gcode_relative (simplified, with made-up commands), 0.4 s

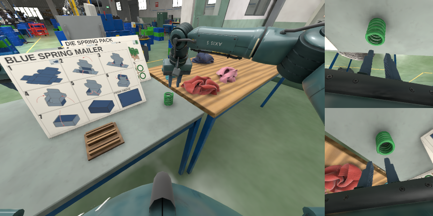R 584 -55 112, 28 3 -96, -9 100 1, 26. L 555 642 107, 46 18 -87, -34 94 1, 26. Base. Head 0 40. Camera 114 0 360, 76 0 -65, 0 -100 0

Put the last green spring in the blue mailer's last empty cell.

T1 G91 G1 X-2.0 Y0.9 Z-13.9
T2 G91 G1 X-1.1 Y2.4 Z-11.3 A0.0 B0.0 C0.0 S26.1
